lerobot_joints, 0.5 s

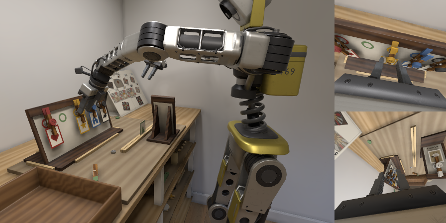R joints 74 86 -67 100 112 -65 -58, 460 -376 273, 42 45 -79, -87 44 -22, 34. L joints 96 -1 -118 51 89 -47 43, 658 -14 174, 52 -12 -85, -27 -96 -3, 35. Torso joints 484. Base. Camera 277 785 406, 5 -96 -27, -100 -6 2
{"right_j1.pos": 73.5, "right_j2.pos": 86.2, "right_j3.pos": -67.1, "right_j4.pos": 99.9, "right_j5.pos": 112.2, "right_j6.pos": -65.0, "right_j7.pos": -57.8, "right_grip.pos": 31, "left_j1.pos": 96.3, "left_j2.pos": -0.8, "left_j3.pos": -118.4, "left_j4.pos": 51.5, "left_j5.pos": 89.4, "left_j6.pos": -47.4, "left_j7.pos": 43.4, "left_grip.pos": 32, "t1.pos": 483.9, "forward.pos": 0.0, "left.pos": 0.0, "turn_left.pos": 0.0}

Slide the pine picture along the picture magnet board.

{"right_j1.pos": 73.5, "right_j2.pos": 86.2, "right_j3.pos": -67.1, "right_j4.pos": 99.9, "right_j5.pos": 112.3, "right_j6.pos": -65.0, "right_j7.pos": -57.9, "right_grip.pos": 31, "left_j1.pos": 99.3, "left_j2.pos": 3.5, "left_j3.pos": -114.5, "left_j4.pos": 59.6, "left_j5.pos": 97.3, "left_j6.pos": -51.8, "left_j7.pos": 61.1, "left_grip.pos": 32, "t1.pos": 484.1, "forward.pos": 0.0, "left.pos": 0.0, "turn_left.pos": 0.0}
